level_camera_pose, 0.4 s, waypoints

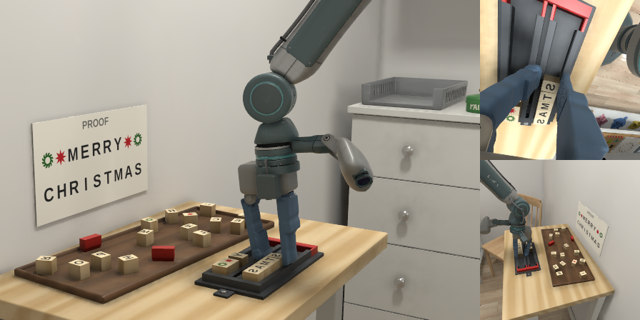R 76 364 1053, 12 99 -6, 87 -13 -48, 30. Camera 394, 0 20 98, 100 -1 0
R519591513512599494587487452030

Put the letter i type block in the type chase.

R518583516511599494587487452030
